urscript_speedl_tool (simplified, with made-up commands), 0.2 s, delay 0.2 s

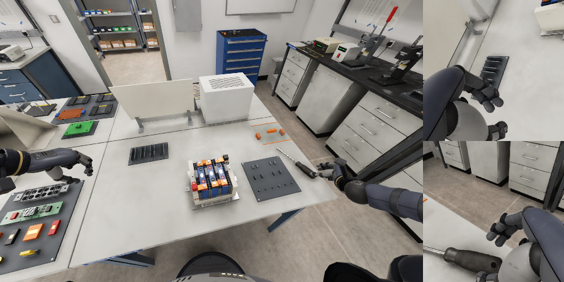R 495 616 372, -34 79 52, 84 0 54, 44, tips 15 17 125, 24 76 125, 6 76 125, -10 40 66, -21 39 60. L -418 432 241, 0 100 -1, -53 0 -85, 19, tips 15 -30 124, 24 -64 125, 7 -64 125, -10 -40 66, -22 -39 60. Base. Camera 675, 0 74 67, 100 0 0

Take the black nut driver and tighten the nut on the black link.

right: speedl(in_tool([-0.034, 0.005, 0.070, 0.00, 0.00, 0.00]), a=5)
right: rq_move(139)
right: set_thumb([0.000, 0.000, 0.000])
right: set_index([0.000, 0.000, 0.000])
right: set_middle([0.000, 0.000, 0.000])
right: set_ring([0.000, 0.000, 0.000])
right: set_little([0.000, 0.000, 0.000])
left: speedl(in_tool([0.000, 0.000, 0.000, 0.00, 0.00, 0.00]), a=5)
left: rq_move(204)
left: set_thumb([0.000, 0.000, 0.000])
left: set_index([0.000, 0.000, 0.000])
left: set_middle([0.000, 0.000, 0.000])
left: set_ring([0.000, 0.000, 0.000])
left: set_little([0.000, 0.000, 0.000])
set_base([0.000, 0.000, 0.00])
